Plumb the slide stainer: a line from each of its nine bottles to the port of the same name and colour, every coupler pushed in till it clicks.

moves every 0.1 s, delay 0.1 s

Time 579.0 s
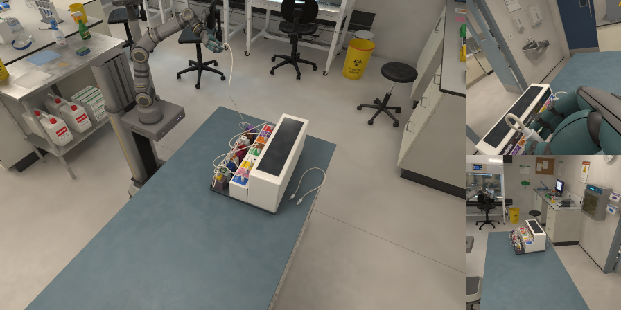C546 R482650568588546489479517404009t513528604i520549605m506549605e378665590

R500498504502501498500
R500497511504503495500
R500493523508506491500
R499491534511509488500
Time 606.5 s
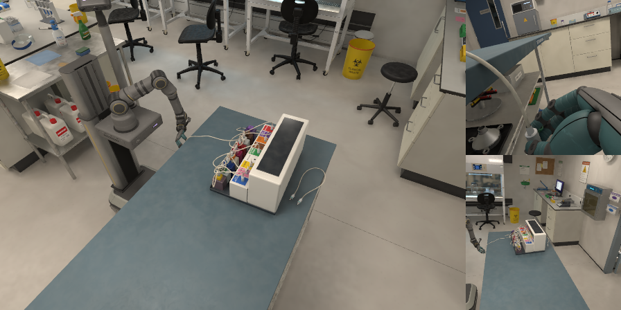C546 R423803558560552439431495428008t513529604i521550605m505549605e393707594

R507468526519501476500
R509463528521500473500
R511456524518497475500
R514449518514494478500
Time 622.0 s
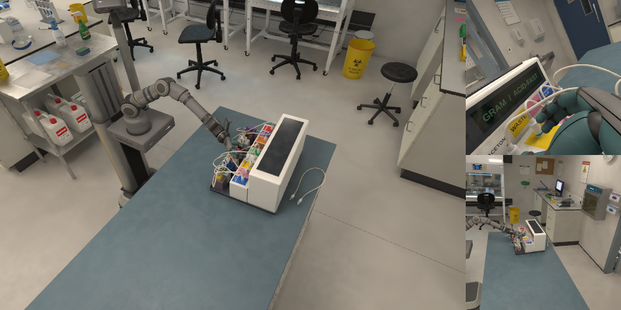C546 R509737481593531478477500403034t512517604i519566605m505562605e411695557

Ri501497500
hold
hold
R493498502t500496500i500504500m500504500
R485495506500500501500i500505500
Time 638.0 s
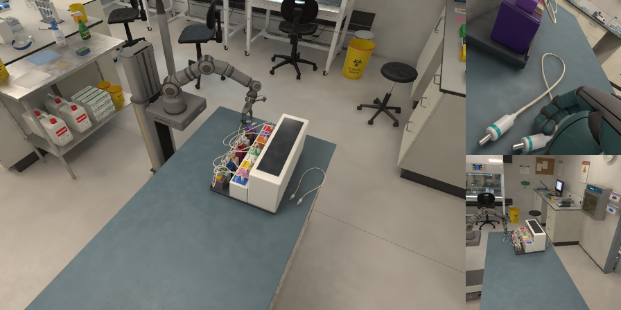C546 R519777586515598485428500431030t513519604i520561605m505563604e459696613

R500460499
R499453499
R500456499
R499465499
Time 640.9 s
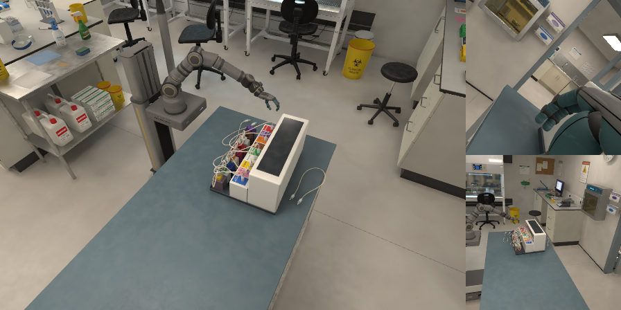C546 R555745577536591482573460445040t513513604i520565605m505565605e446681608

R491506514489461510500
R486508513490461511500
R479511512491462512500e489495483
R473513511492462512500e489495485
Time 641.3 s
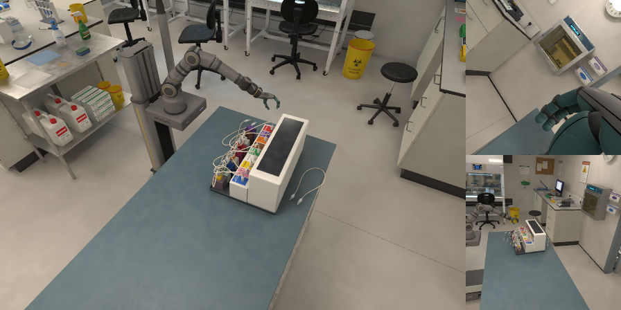C546 R553747582534593485592464486040t513513604i520565605m505565605e443679605

R465515509494462514500
R458515508495462515500
R450515505496463517500
R444515502498464518500
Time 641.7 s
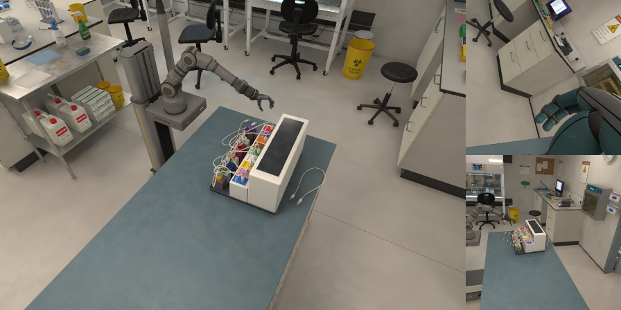C546 R543751585526596489593478529040t513513604i520565605m505565605e440677601

R443518499499468517500
R448520498501473516500
R462520498501481512500
R477518498501488508500
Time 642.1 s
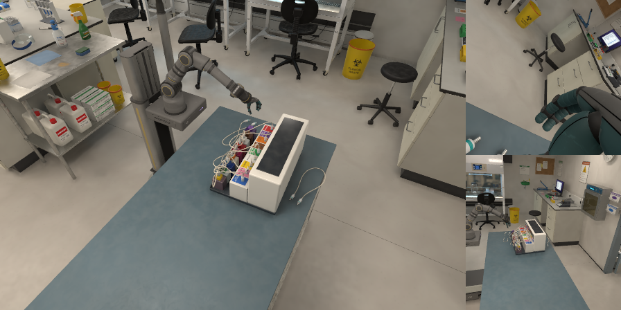C546 R525757586511599493579495561040t513513604i520565605m505565605e437676598

R489512499
hold
hold
hold
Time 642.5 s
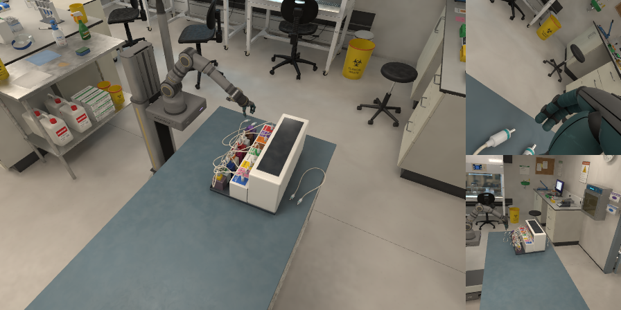C546 R519762586505600495572500569040t513513604i520565605m505565605e438677597

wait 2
R500502500500494500500t500503500i500498500m500498500
R499503501500486500500t500505500i500496500m500496500
R498506501500475500500m500496500
R498507502500467500500t500504500i500496500m500496500
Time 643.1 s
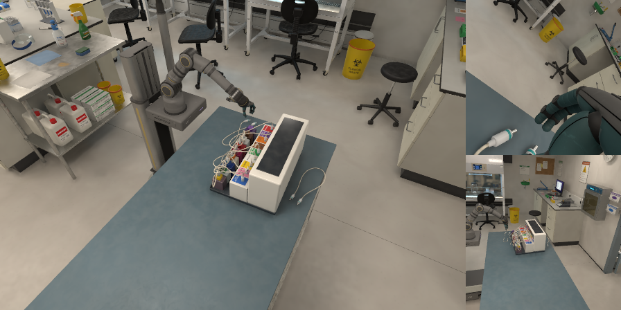C546 R519762586505600495569500573036t513515604i520563605m505564605e439678596

R497509502500462500500t500503500i500496500m500496500
R497510503501460500500t500503500m500496500
R497510503501459500500t500503500i500497500m500496500
R497510503501459500500t500503500
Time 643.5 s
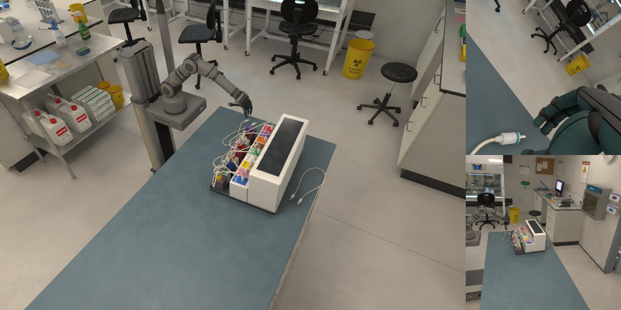C546 R518765587506600497541500591028t513519604i520559605m505559605e445684592

R497510503500459500500t500501500i501500500m500499500
R497510503500460500500t500506499i500497500m500497499
R497511503500465500500t500499500i500501500m500501500
R498513502500472500500t500505499i500498499m500498499
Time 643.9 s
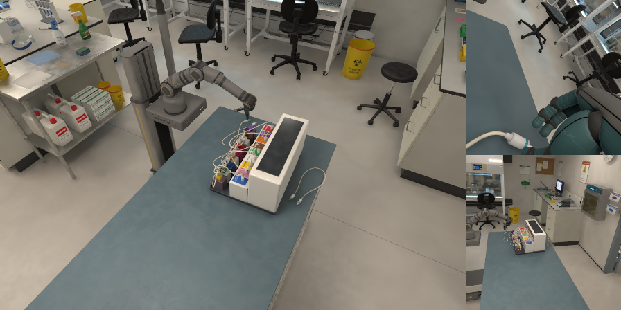C546 R517768588507600501491500600022t513522604i520557605m505556605e452693589

R498516501500482500500t500499501i500500501m500501501
R499519500t500504500i500498500m500498500
R499518500t501509498i499495499m500496499
R500514500t500498500i500501500m500501500
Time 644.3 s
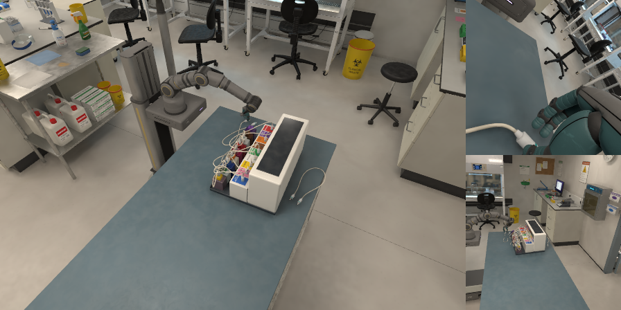C546 R517773589506600503466500594019t513524604i520556605m505555605e456700589

R500509500i500502501
Rm500503501
hold
hold
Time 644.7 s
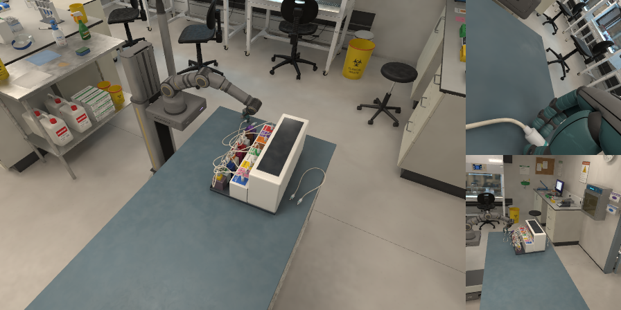C546 R517777589507600503466500594020t513523604i520555605m505556605e457701588

R499502499t500504500i500496500m500496500
R499503499
Ri500495500m500495500
Rt500503500i500495500m500495500
Rt500503500i500494499m500495500
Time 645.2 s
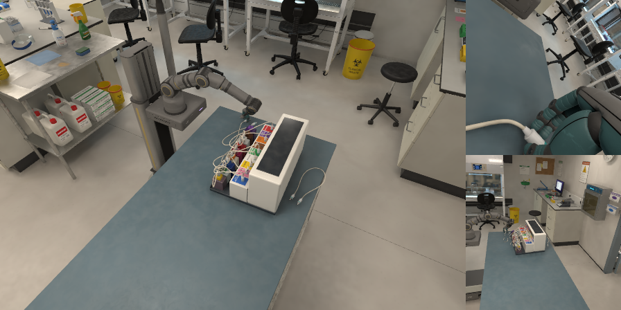C546 R517777589507600503466499594014t513526604i520553606m505552605e457701588

Rt500498501i500494500m500501500
Rt499500500i500498500m500499500
Rt500507498i500497499m500497499
Rt501514495i499494497m500493497
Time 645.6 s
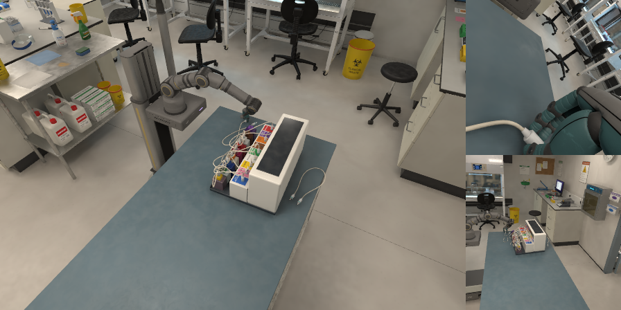C546 R517776589506600503466499594013t513525605i520550606m505550605e457701588

Rt502517494i499492496m499492496
R500500498
R500495498i498492497
R500485498i498492498m500492497
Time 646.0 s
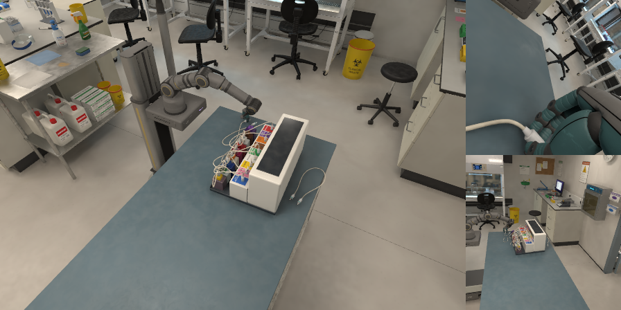C546 R517777589506600503466500594009t513528604i520549605m505549605e457701588

R500473499e496488506
R498461500
R496453500
R491446501
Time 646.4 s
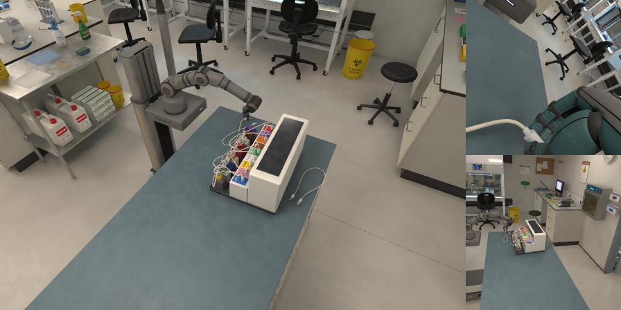C546 R517772589507600502466500594009t513528604i520549605m505549605e456698589

R485440502
R479434504
R475431505
R480434510501503499500
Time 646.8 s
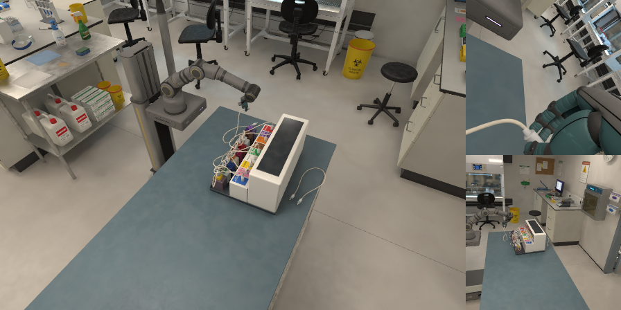C546 R514755589507600502466500594009t513528604i520549605m505549605e450689592

R491443518503507498500
R510457529506513496500
R530472541509520494500
R545481549512526492500
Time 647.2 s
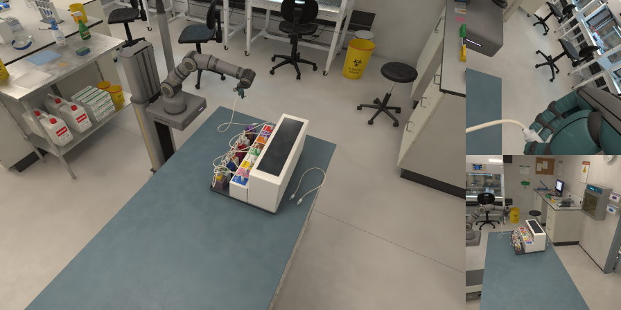C546 R509733595509600504472499596009t513528604i520549605m505549605e442680595

R554483554515530491500
R557479555517533492500
R557475552520534493500
R555470548522535494500
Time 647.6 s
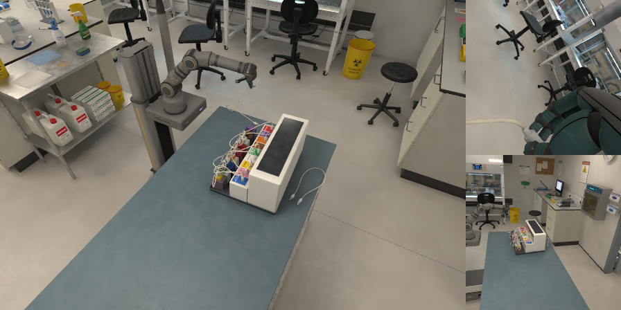C546 R525727611520597513501486599009t513528604i520549605m505549605e442679598

R552467542523535494500
R549463537524534495500
R546460531525533496500e499497513
R543457525526532497500
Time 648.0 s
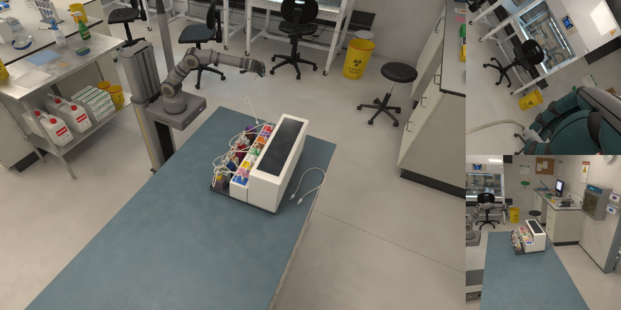C546 R540718625531592524531466589009t513528604i520549605m505549605e443679601

R539455518527532497500
R535453512528532498500
R531452506528532498500
R528452501528531498500
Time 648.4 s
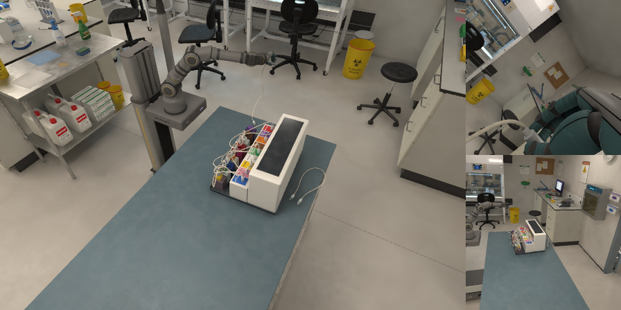C546 R555702634546581537559441555009t513528604i520549605m505549605e442678605

R524452495529531498500
R519452489529530498500
R515452484529530498500
R510453480528529497500
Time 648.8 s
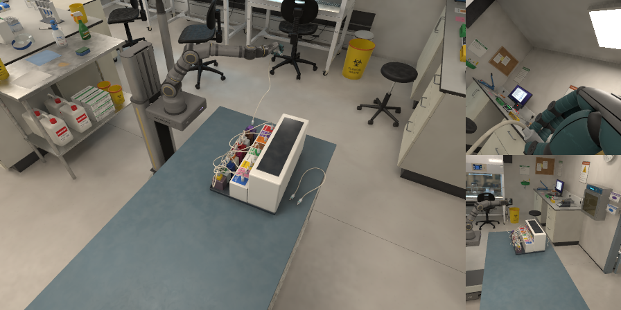C546 R564687634561567542570429513009t513528604i520549605m506549605e440676607

R505457478527527498500e491494509
R500461476525526498500e490493519
R496462474524525499500e489493527
R490461471524526498500e487493528
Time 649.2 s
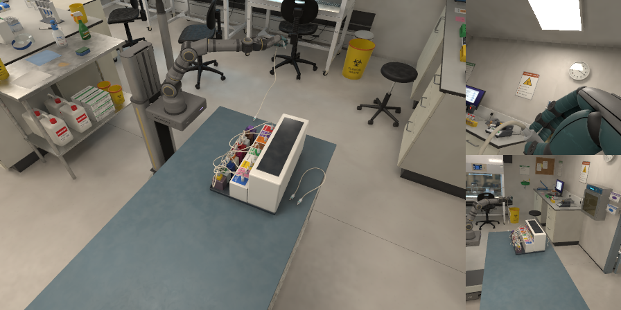C546 R567672628575553540566431470009t513528604i520549605m506549605e437674610

R484460466526527498500
R477459462527528498500
R470460459528529498500
R463463458528530499500
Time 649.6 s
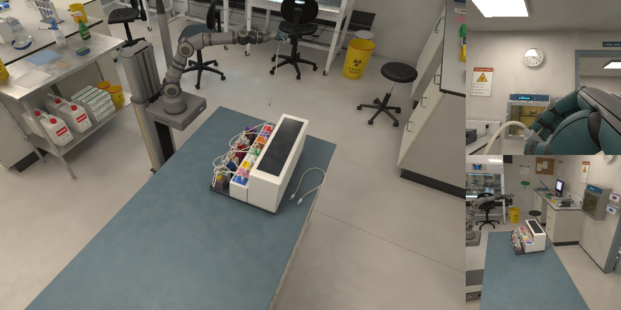C546 R564662619584544532553441440009t513528604i520549605m506549605e432672617

R455466457528531500500
R447469457528531501500
R439472458527530502500
R432475461527529503500
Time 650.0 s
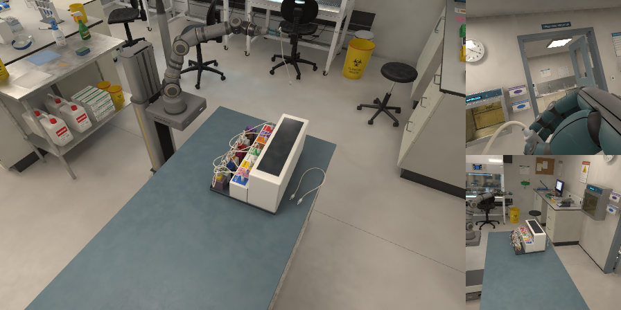C546 R553650606592535515528464411009t513528604i520549605m506549605e426669616

R426478464526527504500
R422480469525525505500
R420483474524523506500
R426485488524518504500
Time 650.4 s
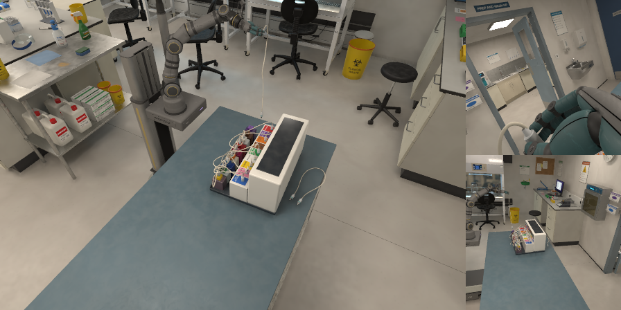C546 R528641592593537494495497400009t513528604i520549605m506549605e417666615

R437488507525513501500
R454491531526506496500
R472494554527500492500
R487497571526495490500
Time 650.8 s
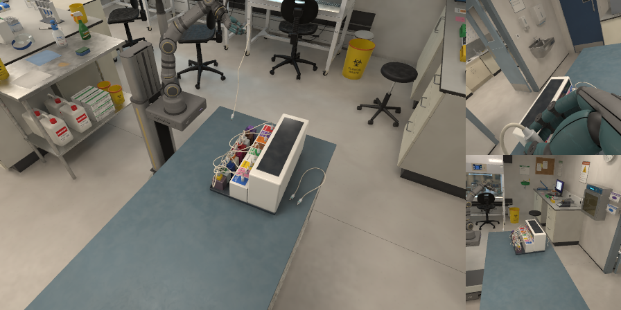C546 R508638590590542489479520404009t513528604i520549605m506549605e410665613

R497502580524492491500
R502506582521490494500
R505510579518489496500
R505511569514489498500
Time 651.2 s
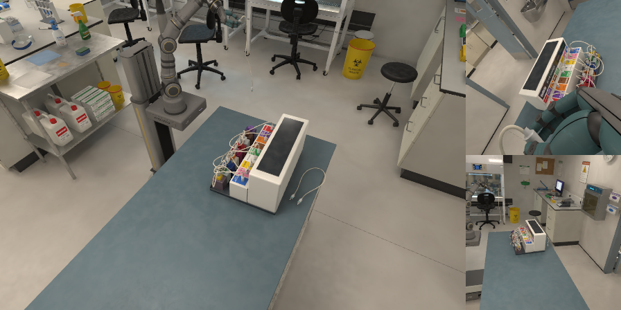C546 R503637616594533506488550414009t513528604i520549605m506549605e409665615

R504510554510491499500
R503507535506494500500
hold
hold
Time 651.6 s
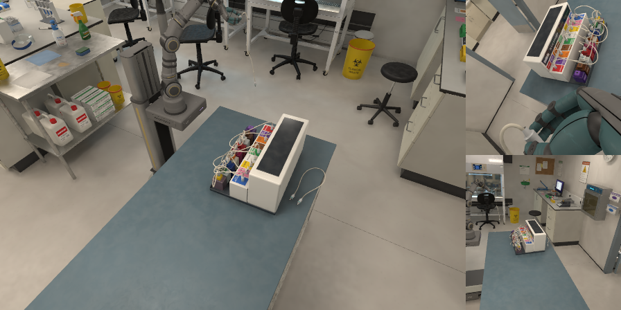C546 R505640635594529519497560420009t513528604i520549605m506549605e412666618

R501500500
R500499499500499500500
hold
hold
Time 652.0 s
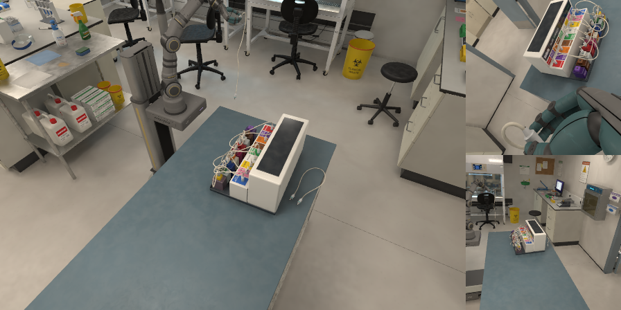C546 R505641638593529521498562421009t513528604i520549605m506549605e412666618

hold
hold
hold
B497497500
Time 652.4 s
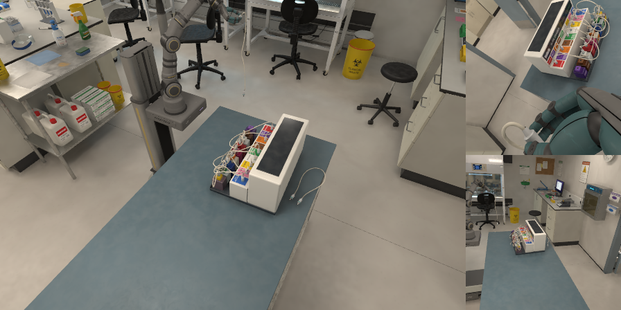C546 R505641638593529522499562421009t513528604i520549605m506549605e412666618

B490489500
B480479500
B471470500
B464462500
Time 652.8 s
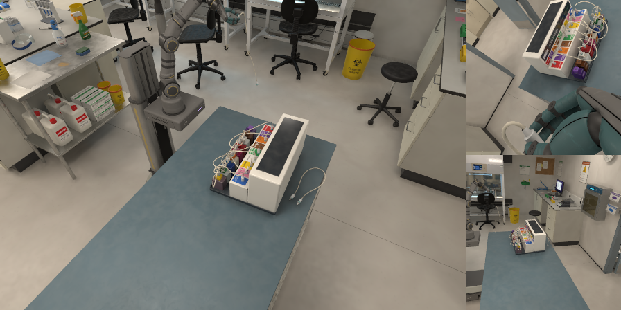C546 R501641637593530522499562421009t513528604i520549605m506549605e407666617

B459456500
B455451501
B452449501
B452448501
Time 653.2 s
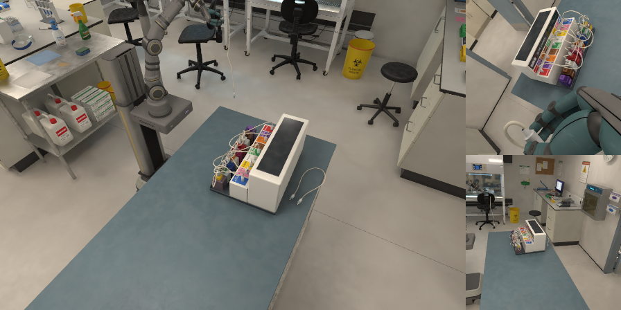C546 R479641629593529522499562421009t513528604i520549605m506549605e386666610

B453450500
B457454500
B462460500
B470468500
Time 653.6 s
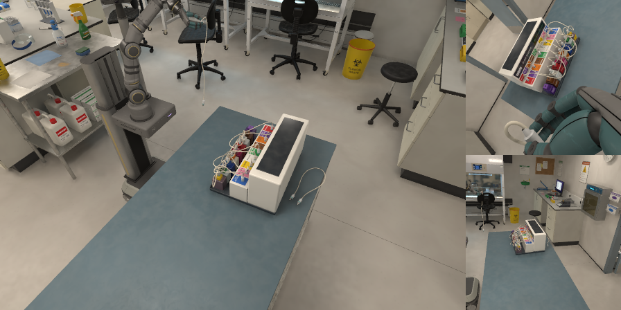C546 R452641621593529522499562421009t513528604i520549605m506549605e360666601

B478476500
B487486500
hold
hold
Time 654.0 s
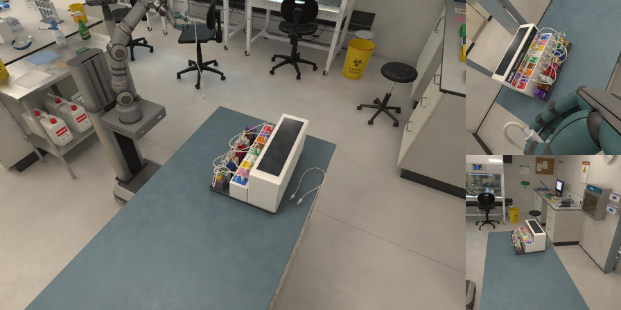C546 R439641616593529522499562421009t513528604i520549605m506549605e347666597

hold
hold
hold
hold
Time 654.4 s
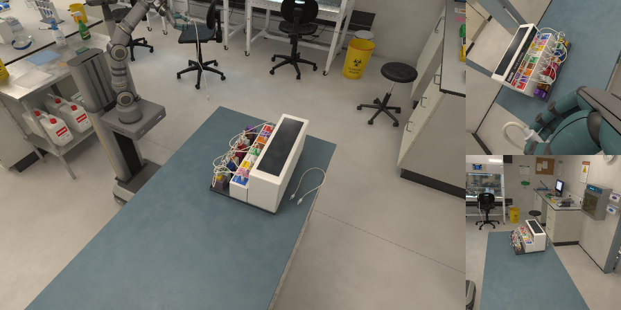C546 R439641617593529522499562421009t513528604i520549605m506549605e347666597

hold
hold
hold
hold
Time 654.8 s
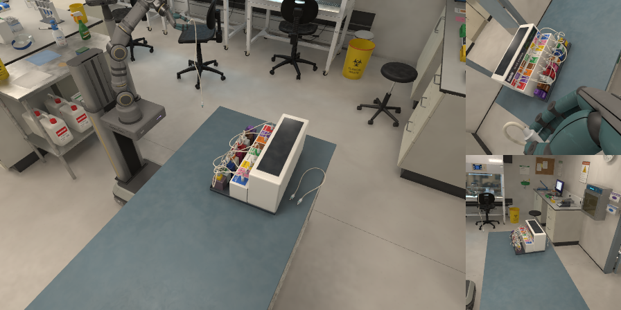C546 R439641617593529522499562421009t513528604i520549605m506549605e346666597

hold
hold
hold
hold
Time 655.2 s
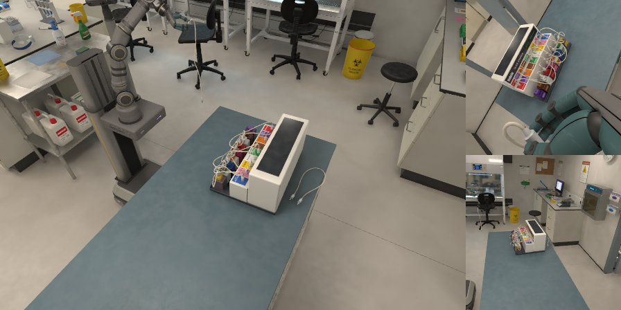C546 R439641617593529522499562421009t513528604i520549605m506549605e346666597

hold
hold
hold
hold
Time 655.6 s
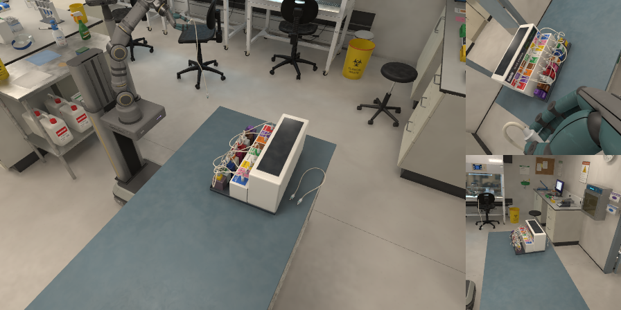C546 R439641617593529522499562421009t513528604i520549605m506549605e346666597

hold
hold
hold
hold
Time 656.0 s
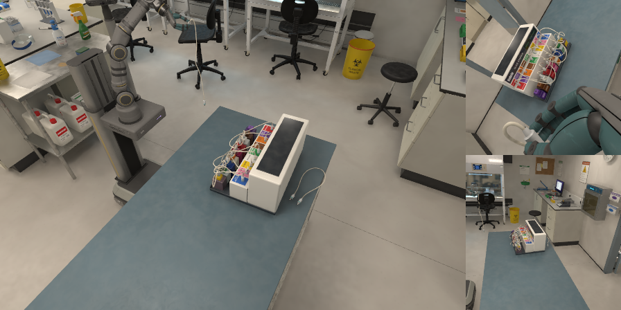C546 R439641617593529522499562421009t513528604i520549605m506549605e346666597

R501506499
R503515499
R505531499
R508547499
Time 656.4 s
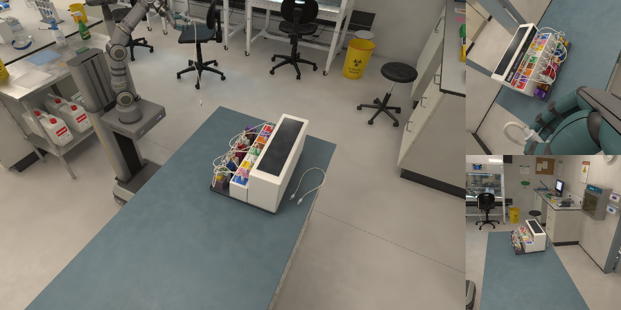C546 R439642617593529522499562421009t513528604i520549605m506549605e345666596

R509561499500501500500
R508570497500503501500
R503569493500510503500
R496564487501518505500
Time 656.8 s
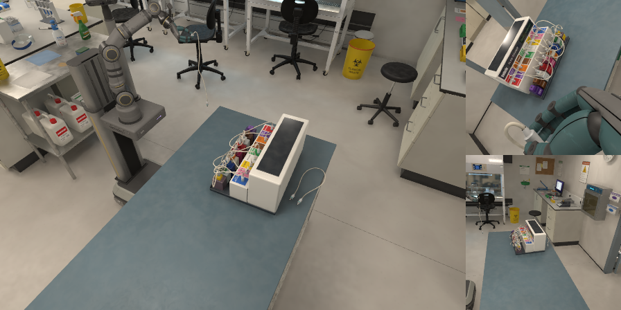C546 R442659617593529521499561421009t513528604i520549605m506549605e338665592

R488555481501527507500
R483548476501534509500
R479543473501538510500
R479541471501539510500
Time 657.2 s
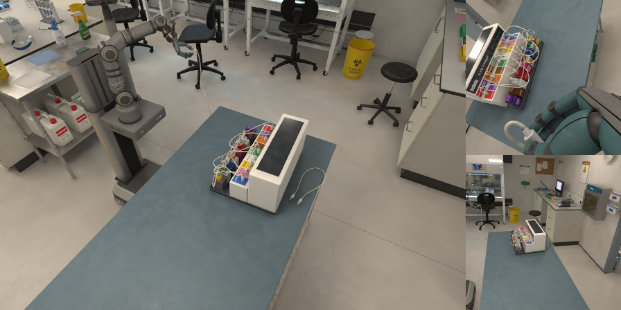C546 R439678612594535498476562425009t513528604i520549605m506549605e337665592

R479541470500539510500
R482541469500538510500
R492540466499533508500
R506539462498525506500
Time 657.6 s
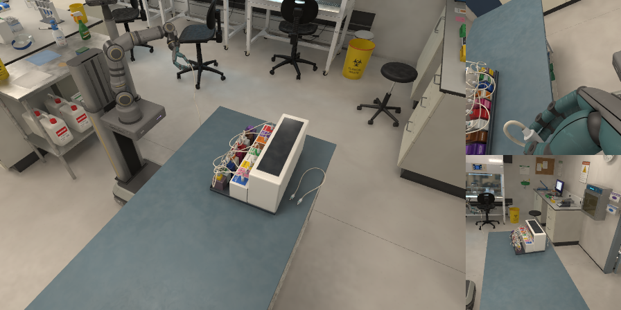C546 R433690603583543465445558440009t513528604i520549605m506549605e344665596

R524538455496514502500
R539537451495505499500
R549537447493499497500
R554536446493496497500
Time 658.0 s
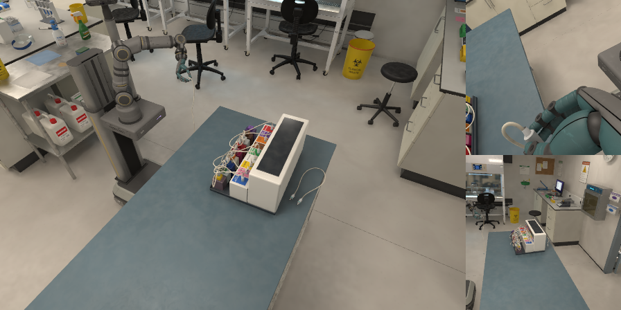C546 R437705588568545443428553456009t513528604i520549605m506549605e353667597

R555536446492495496500
R556535446493494496500
R556535446492494496500
R556535446493494496500
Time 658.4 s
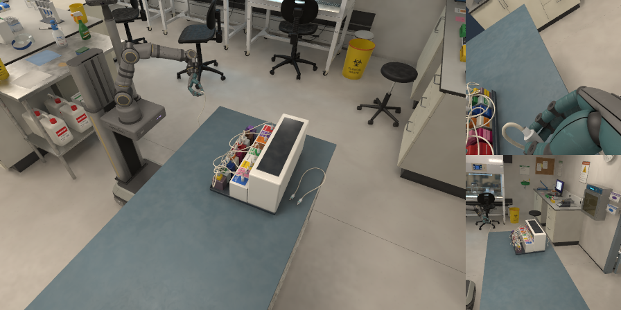C546 R454716571572538442431552449009t513528604i520549605m506549605e364671597

R556536446492494496500e545529496
R556535447492493496500e545533495
R556532451489491496500
R555527456486488497500
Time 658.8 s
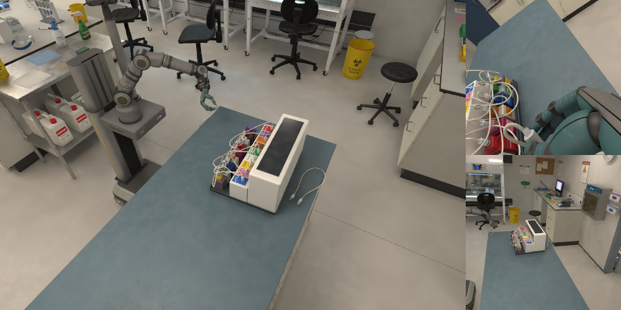C546 R470726556575532443435550443009t513528604i520549605m506549605e379680595

R554519464480484499500
R553512471475479501500
R553507477470476502500
R552505480469475503500
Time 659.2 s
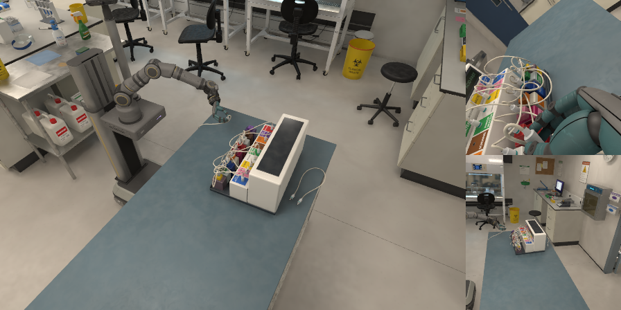C546 R489735542584519450446538425009t513528604i520549605m506549605e391692593

R550506483470476503500
R545508486473479503500
R536512490480483502500
R527515493487489501500
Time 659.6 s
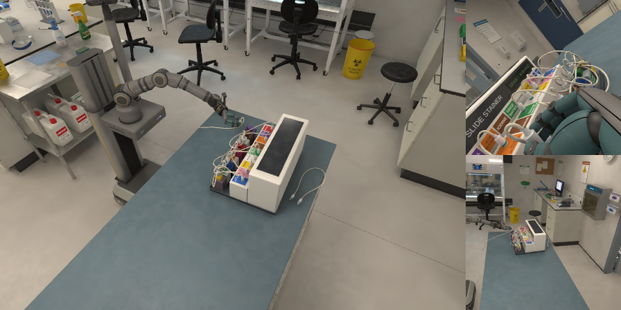C546 R506737536594509468467509406009t513528604i520549605m506549605e399706592

R518515496
R511512498
R505507499
R502503499
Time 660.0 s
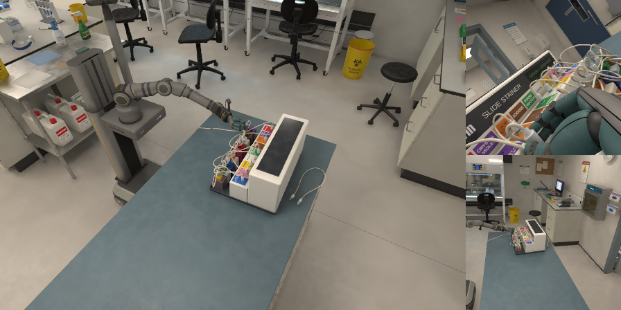C546 R513741535597507476476498403009t513528604i520549605m505549605e402717589

hold
hold
hold
hold
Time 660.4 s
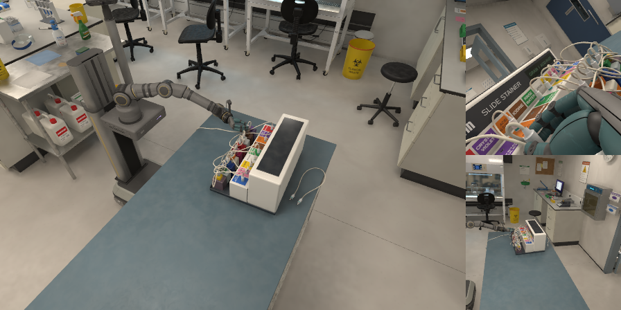C546 R514743534597507476476498403009t513528604i520549605m505549605e402718588

hold
R499499500
hold
hold
